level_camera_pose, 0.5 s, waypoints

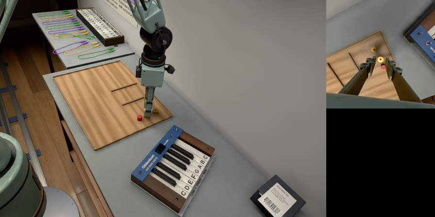R 20 668 699, 0 100 0, 5 0 -100, 38. Base. Camera 732, 9 69 72, 99 -13 0
R505667425500600500505500400038 B500500500

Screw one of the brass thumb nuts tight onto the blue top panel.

R505674425500600500505500400038
